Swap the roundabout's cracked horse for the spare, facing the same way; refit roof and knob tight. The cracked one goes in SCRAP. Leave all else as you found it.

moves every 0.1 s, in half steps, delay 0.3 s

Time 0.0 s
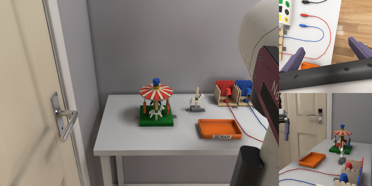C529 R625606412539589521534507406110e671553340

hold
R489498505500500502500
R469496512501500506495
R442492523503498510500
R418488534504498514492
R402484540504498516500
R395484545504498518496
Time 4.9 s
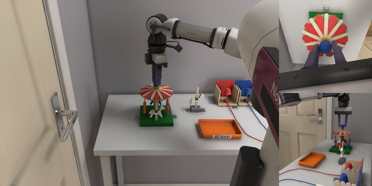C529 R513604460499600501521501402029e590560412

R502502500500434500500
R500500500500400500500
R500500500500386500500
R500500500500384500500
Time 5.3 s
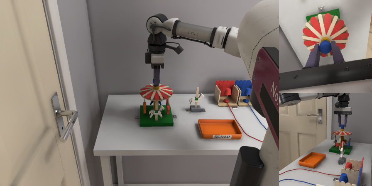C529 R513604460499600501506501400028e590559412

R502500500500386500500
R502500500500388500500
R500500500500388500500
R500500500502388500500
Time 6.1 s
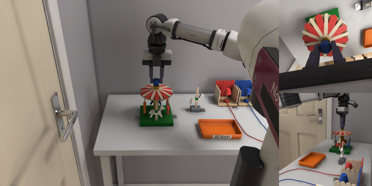C529 R513604460499600501600501504028e590562412

R500498500500388500500
R500498500500386500500
R500498500500386500500e498512502
R502498500500388500500
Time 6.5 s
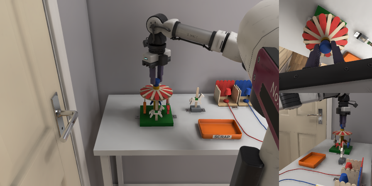C529 R513604460499600501569500573028e590564413

R502498500500388500500
R500498500500388500500
R500498500500388500500
R500498500500388500500
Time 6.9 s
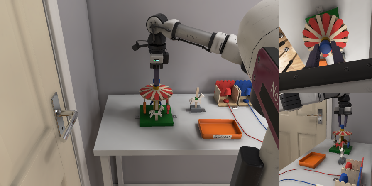C529 R513604460499600500498500600028e589566413

R500498500500388500500
R500498500500388500500
R500496500500388500500
R500496500500388500500e502490498
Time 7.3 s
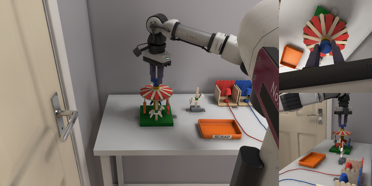C529 R513604460499600500428499570028e589566413

R502496500500388500500
R502496500500388500500
R500496500500388500500
R500496500500414500500
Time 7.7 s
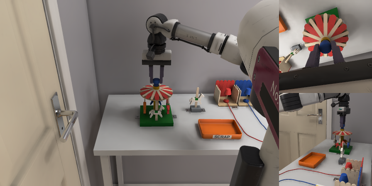C529 R513604460499600500400499500028e589566413

R500496500500456500500
hold
hold
R500500500
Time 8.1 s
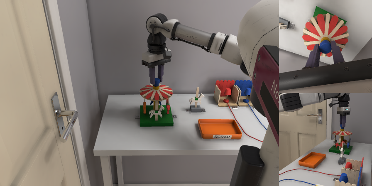C529 R513604460500600501421500438028e589566413

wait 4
R500500500500500500510
R500500500500500500509
hold
hold
R500500500500518500500
